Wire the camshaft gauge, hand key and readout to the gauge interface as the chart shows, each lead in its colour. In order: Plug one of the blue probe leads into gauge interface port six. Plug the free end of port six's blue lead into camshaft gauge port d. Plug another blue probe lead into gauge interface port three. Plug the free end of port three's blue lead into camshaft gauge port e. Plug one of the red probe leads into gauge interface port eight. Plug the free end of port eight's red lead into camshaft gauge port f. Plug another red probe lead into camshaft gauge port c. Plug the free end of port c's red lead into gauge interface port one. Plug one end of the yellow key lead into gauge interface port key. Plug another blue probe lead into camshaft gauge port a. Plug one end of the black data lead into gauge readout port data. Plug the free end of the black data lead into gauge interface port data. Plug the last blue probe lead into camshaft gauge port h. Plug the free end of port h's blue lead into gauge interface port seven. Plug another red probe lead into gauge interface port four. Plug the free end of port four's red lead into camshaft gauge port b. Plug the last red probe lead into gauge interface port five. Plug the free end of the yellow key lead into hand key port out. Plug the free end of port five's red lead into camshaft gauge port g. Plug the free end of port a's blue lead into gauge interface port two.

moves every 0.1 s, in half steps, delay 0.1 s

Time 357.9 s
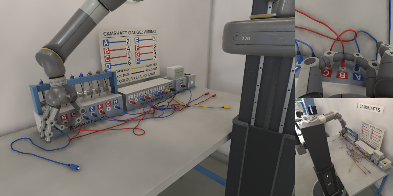C519 R417590428508600497431504428000t500487658i530596675m500508661r470596675e492463422

R491494499m500488493r500499501
Rt500508495i500499500m500488492e499506504
hold
hold
R495498504
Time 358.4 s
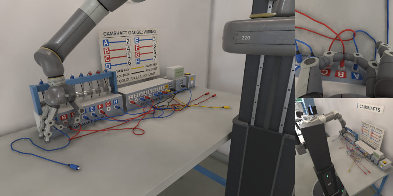C519 R417589428508600497431504428000t500487659i530595676m500508661r470595676e492464423

R495496504504498507500
R493496504510498511500
R494496506513498513500
R492496507510498511500
R487496513
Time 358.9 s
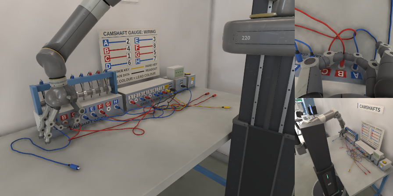C519 R416590428501600504431504427000t500487659i530595676m500508661r470595676e492459422

R483494518503500503500
R480494522
R480494522
hold
R484496516
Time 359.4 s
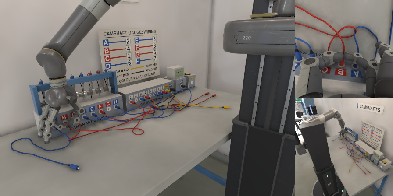C519 R415590429500600505431504428000t500487659i530595676m500508661r470595676e492459421

R489496512
R494494506
R499496503
R500496500
R500496500
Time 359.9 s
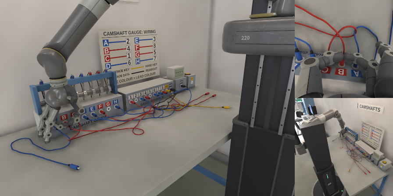C519 R415589429499600506431504428000t500487659i530595676m500508661r470595676e492457421

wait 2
R500498500500500500500t500507495i500503499m500489493r500502499
R498498501t500502497i500513493m500497496r500514492
R500496500t500496499i500519489m500506499r500522487
Rt500494499i500522486m500509500r500518489
R501492497t500493500i500519487m500510501r500516489
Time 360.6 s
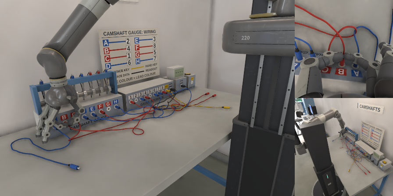C519 R415589429500600505431504428000t500486658i530606670m500509659r470607670e492457421

R503486497t500494500m500505501r500511491
R508472491t500498500m500502500
R517460488500502500500i500502498
R540454486500508500500r500501499
R565458493497516499500
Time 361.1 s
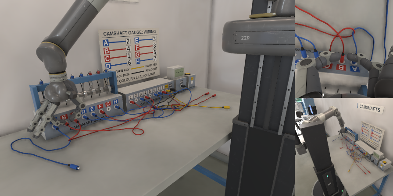C519 R417583427499600506431503428015t500480658i530624657m500518660r470624657e493450421

R583468508497522499500
R591478526497524499500
R592484534497524499500e543446534
R591488537495524498500e546454535
R593488536495524498500e544456529
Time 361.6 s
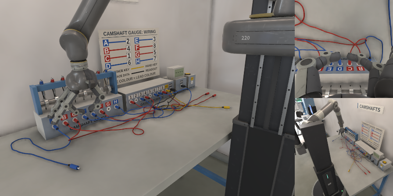C519 R439575431499600505418502443015t500480658i530625657m500518660r470625657e503430426

R591486537497524499500e544456525
R591488537497524499500
R591488539497524499500
R591488539497524499500
R591490537497524499500
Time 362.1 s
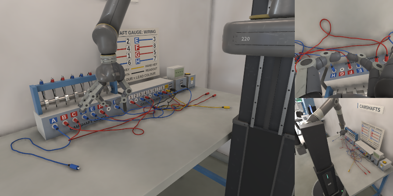C519 R464572441500600502407501463015t500480658i530625657m500518660r470625657e516418433

R583492533498522501500
R574494530498516501500
R556496523499510498500
R540498518
R522500507
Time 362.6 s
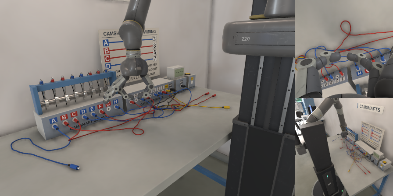C519 R485569450499600500402500480015t500480658i530625657m500518660r470625657e526411438

hold
R500500500
hold
hold
B500500495
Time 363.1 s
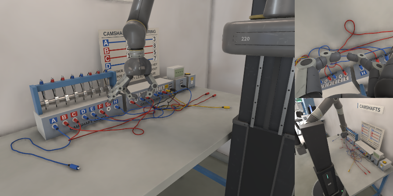C519 R488569451500600500402500480015t500480658i530625657m500518660r470625657e528411438

B500500487
B500500477
R501500502 B500500468
B500500459
B500500452
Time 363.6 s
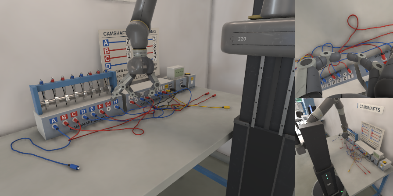C519 R491569456500600500401500485015t500480658i530625657m500518660r470625657e530411442

B500500445
B500500438
B500500432
R503500501 B500500427
B500500423
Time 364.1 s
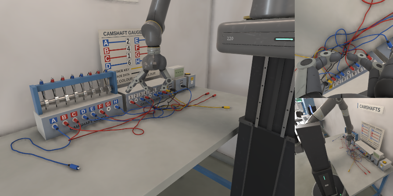C519 R505569475500600500400500506015t500480658i530625657m500518660r470625657e542411454

B500500422
B500500421
B500500420
B500500420
B500500422
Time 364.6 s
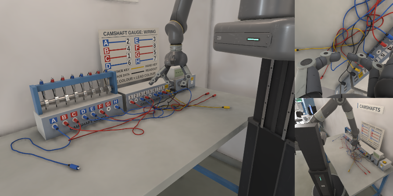C519 R536570499500600500407500537015t500480658i530625657m500518660r470625657e562411466

B500500426
B500500430
B500500434
B500500440
B500500448
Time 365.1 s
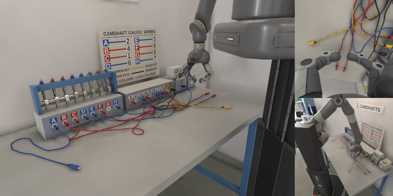C519 R564570509500600500420500560015t500480658i530625657m500518660r470625657e583411471

B500500455
R497500499 B500500463
B500500472
B500500482
R498498501 B500500491
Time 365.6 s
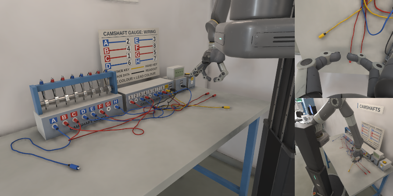C519 R586570512500600500432500574015t500480658i530625657m500518660r470625657e595411472

hold
R498500501
hold
hold
R501500502
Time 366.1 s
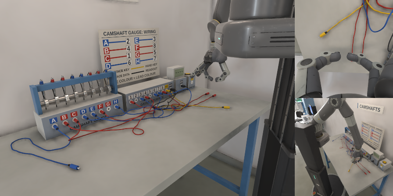C519 R587570512500600500433500575015t500480658i530625657m500518660r470625657e596411472

R500506519
R502514542
R503524564
R506528580
R507532588
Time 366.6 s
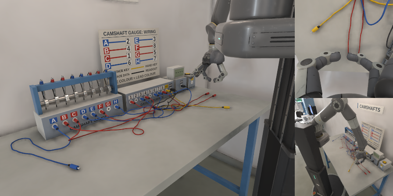C519 R588573523500600499433501575015t500480658i530625657m500518660r470625657e597416475

R507532588
R504532581
R504530573
R504524556503500501500
R505518539
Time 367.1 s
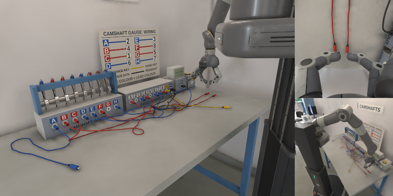C519 R589582545500600499433501574015t500480658i530625657m500518660r470625657e598433485

R504510518
R499502504
hold
hold
R494526494
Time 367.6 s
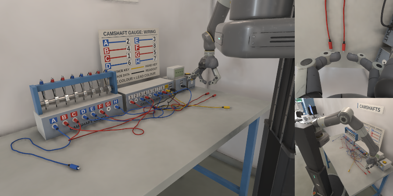C519 R589584549500600500433500575015t500480658i530625657m500518660r470625657e599438487

R486550490500502500500
R483556489
R487546492
R492536494
R497528497
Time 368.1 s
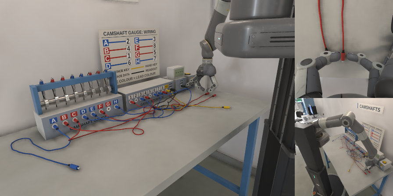C519 R586595547500600500434500575015t500480658i530625657m500518660r470625657e596445490

R497520499
R497514499
hold
hold
R500500500
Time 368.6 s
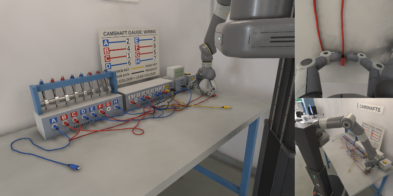C519 R586600546500600500434500575015t500480658i530625657m500518660r470625657e596449491

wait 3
R500500500t500505500m500495500
R500502500
R502502499t500505500m500495500
R503500501t500504500m500495500
Rt500504500m500495500
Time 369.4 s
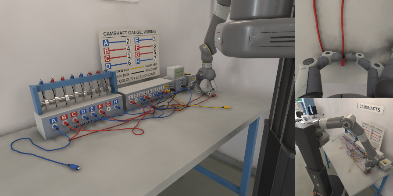C519 R586600546500600500434500575006t500484658i530625657m500513660r470625657e596450491

R499498498t500504500m500495500
Rt500504500m500496500
R500496500t500500499m500498498e506498498
R500492500t500503497i500495504m500493495r500496504e506496498
R501486497t500505496i500493506m500489493r500493506e503488497
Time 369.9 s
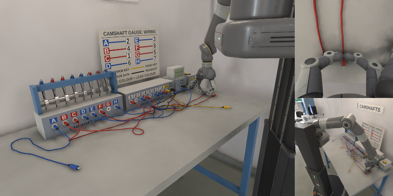C519 R586600546500600500434500575000t500487659i530625657m500509661r470625657e596449491

R509478489t500506496i500493506m500489493r500493506e508478493
R518470479t500507496i500492506m500488493r500492506
R525468475i500492506r500492506
R523474475i500492506r500492506
R512486485i500492505r500492505
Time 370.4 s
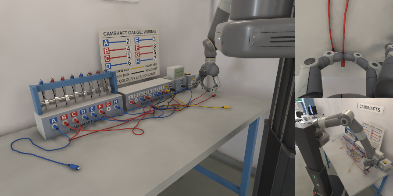C519 R590593542500600500434500575000t500487658i530613666m500509660r470613666e599442488

Rt500506496i500492505m500490494r500492505
Rt500504498i500492505m500493497r500493504
Rt500503498i500492505m500495497r500493504
R499494498i500494503
R494470496i500498501
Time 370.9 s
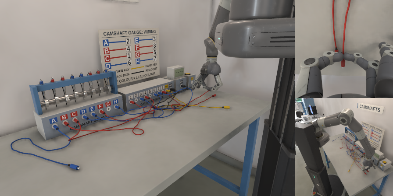C519 R591592541500600500434500575000t500487658i530601674m500509660r470602673e600440487

R485444494500498500500i500499500
R470424485500488500500i500499500m500494497r500499500
R453418474498474501500i500498501r500498501
R433432464497458503500i500497501m500493496r500498501
R419454454497446503500t500505497i500497501r500497501
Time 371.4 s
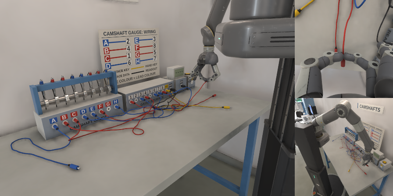C519 R584576537500600500427499568000t500487658i530598675m500509660r470599675e598426482

R412478448497442503500m500491495
R408492447497440503500t500506496m500490494r500498501
R405498446495440504500t500507496m500489493r500498501e475496502
R405500446494442502500e474498505
R407502445494442502500e466500505
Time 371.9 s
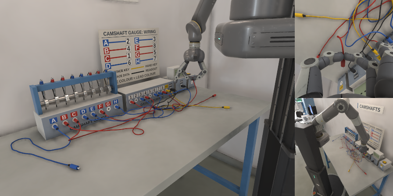C519 R558570522497600496401498514000t500487658i530595676m500508660r470595676e591418479

R405500446495440504500e460502505
R405498446496440501500e453502505
R407500445496442501500
R404508448494442502500
R405518456494442500500
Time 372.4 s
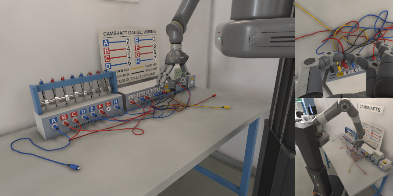C519 R532570507500600491409496458000t500487658i530595676m500508660r470595676e579419480

R411540473496448499500
R420560489498456501500
R444566504498474501500
R467558515500490500500
R482544517
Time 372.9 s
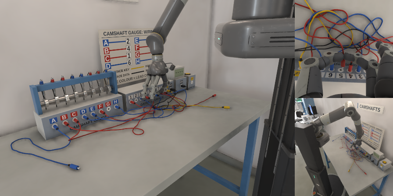C519 R512582502504599488431494428000t500487658i530595676m500508660r470595676e562433487

R489530512
R496514506t500506496i500499501m500490494
Rt500505497m500491495
Rt500503498m500495497
R500500500i500501499r500501499
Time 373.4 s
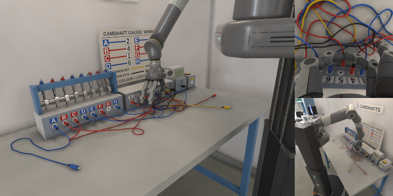C519 R510589505504599489432495427000t500487658i530595676m500508660r470595676e559440489

R499500503i500502499r500502499
R496502514
R493502522
R491502518
R491500511i500501499m500494497r500501499
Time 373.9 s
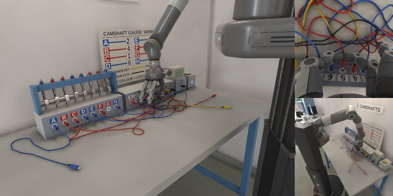C519 R509590508504599489432495427000t500487658i530597676m500509660r470597676e559441489

R494500506e503508503
R494500506t500504498i500500499m500493496
R496502508i500499501r500499501
R496500506t500505497m500492495r500498501
R492500503i500498501m500491495
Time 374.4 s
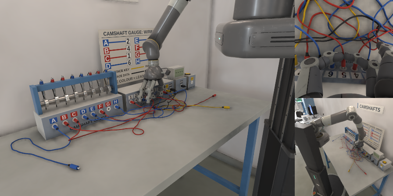C519 R507590509504599489432495427000t500487658i530597675m500509660r470597675e559443490

R492498501t500506496m500490494
R489498499t500507496m500489493
R489498499m500488493
hold
R492498501
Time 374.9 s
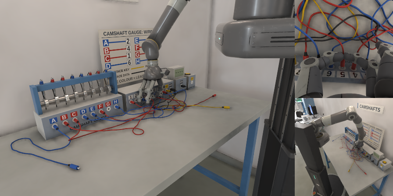C519 R507589509505599489431495427000t500487658i530595676m500508660r470595676e558443489

hold
hold
R491498503507498508500
R490496501513500514500
R491496503516500516500
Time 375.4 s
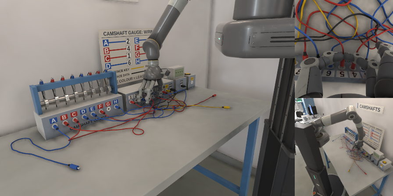C519 R506589509501600492431495427000t500487659i530595676m500508660r470595676e558442489

R491498505513498513500
R487496511507498508500
R482496517
R479496520
R478496522
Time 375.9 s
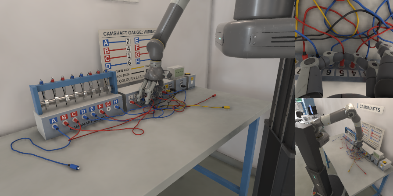C519 R506589509494600499431495428000t500487659i530595676m500508661r470595676e559438488

R481498517501498502500
R484498514
R488498508
R492498503
R496498499
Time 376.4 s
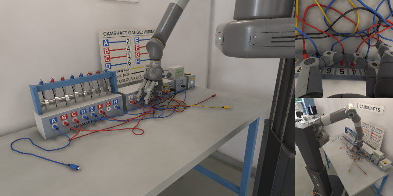C519 R505589510494600499431495428000t500487659i530595676m500508661r470595676e559438488

R499498496
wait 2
R499500498t500506496m500491495
Rt500502499m500497499
R499498498t500499500m500501500
Rt500498500m500502500
R499494498t500496500m500504500
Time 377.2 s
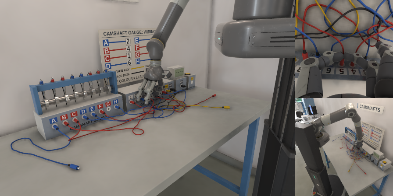C519 R505589509494600499432495427000t500486659i530595676m500508661r470595676e559437488

R503486497t500495500m500505500
R508470491500502500500t500493499i500514493m500508500r500514493
R518456485500508500500t500497499i500517491r500517491
R544456474500532500500t500499499i500520488r500517490
R569468468499558498500i500517488r500516489
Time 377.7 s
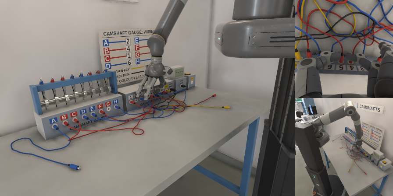C519 R507583508493600500430495429014t500479659i530605671m500516661r470606671e561431485

R581482472499570498500i500513490m500500499r500513490
R586492479499574498500r500509493
R590498484497576497500i500504497
R590500486497578497500r500504497
R588502487497576499500
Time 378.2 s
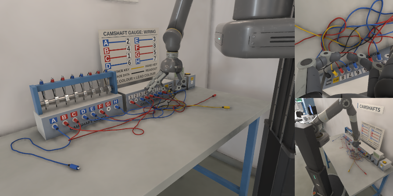C519 R529578501495600503401496486014t500480658i530624658m500517660r470622659e561417477

R588502485497576499500
R588502487497576497500r500501499
R588500487497576497500
R590502486497576499500
R591502488499576498500
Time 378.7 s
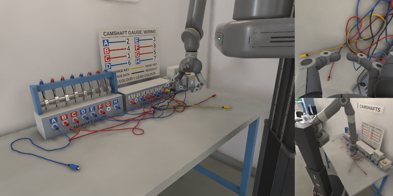C519 R553578497499600503418498557014t500480658i530624657m500517660r470625656e565413475

R591502488497576499500
R589502489498576501500
R588504487498574501500
R588506487498574501500
R585512488498568501500
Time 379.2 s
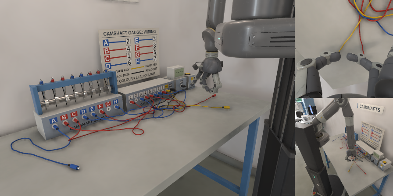C519 R578579494500600501478499597014t500480658i530624657m500517660r470625656e580412476

R578518488498558501500
R563520491500538500500
R544518493500516500500
R522510497
R506504498500500500500
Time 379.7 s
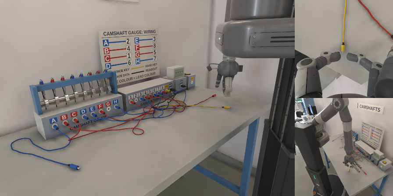C519 R597583491500600500522500597014t500480658i530624657m500517660r470625656e595416476

R500500500
hold
R498504501
R490524501
R480546505500502500500
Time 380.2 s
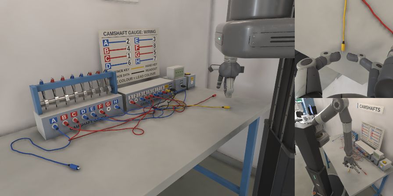C519 R598585491500600500523500597014t500480658i530624657m500517660r470625656e596417477

R480552505
R484548503
R490538501
R494528500
R498518501
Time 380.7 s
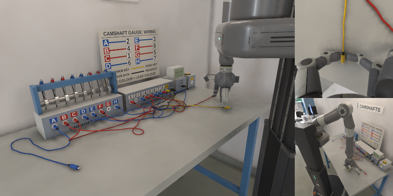C519 R594597492500600500523500597014t500480658i530624657m500517660r470625656e592429484

R499514498
hold
R502502499
hold
R500500500
Rt500505500m500496500
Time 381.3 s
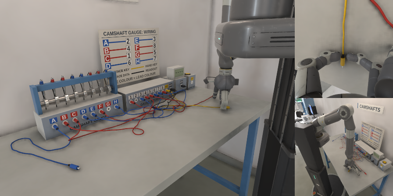C519 R594600492500600500523500597014t500480658i530624657m500517660r470625656e592432486

Rm500495500
R500502500500502500500t500505500
R502502499t500504500m500495500
Rt500504500m500495500
Rt500504499m500495500
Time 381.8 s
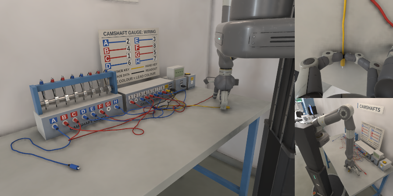C519 R594600492500600500524500597002t500485658i530624657m500511660r470625656e592432486

Rt500504499m500496500
R500498500t500501499m500498499r500499501
R500496500t500503497i500497502m500494495r500494505
R500492500t500505496i500493506m500490493r500493506
R500486500t500506496i500493506m500489493r500493506
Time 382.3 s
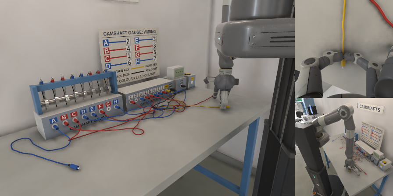C519 R594600492500600500524500597000t500487658i530622659m500509660r470622659e592432486

R500478500t500507496i500492506r500492506
R500472500i500492506r500492506
R499470498t500504498i500492506m500492496r500492506
R500474500t500502499i500492505m500495498r500492505
R498484501m500495497r500492505
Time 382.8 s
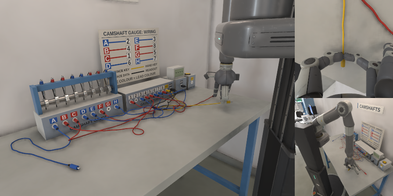C519 R594593492500600500524500597000t500487658i530611668m500509660r470611668e592426483

Ri500497502r500494504
R499500498i500496502r500494503
hold
hold
Ri500497501r500497501
R498486507i500497501
